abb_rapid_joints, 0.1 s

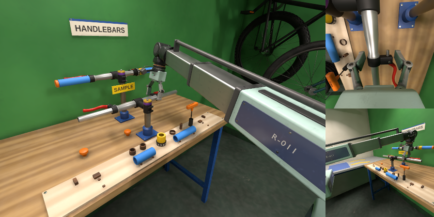R joints 19 99 180 180 13 -101 75, 823 -207 943, 2 22 -98, 100 -2 1, 75. Torso joints 553. Base. Camera 213 314 1242, 65 -63 -42, -68 -73 3
MoveAbsJ [18.6,98.5,180.0,180.1,12.7,-101.4,74.7], vmax, fine, tool0;
g_MoveTo 75.3;
Set_torso [553.3];
Set_base [0.0,0.0,0.0];

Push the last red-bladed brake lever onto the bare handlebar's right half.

MoveAbsJ [18.7,98.5,180.3,180.3,12.7,-101.5,74.5], vmax, fine, tool0;
g_MoveTo 79.3;
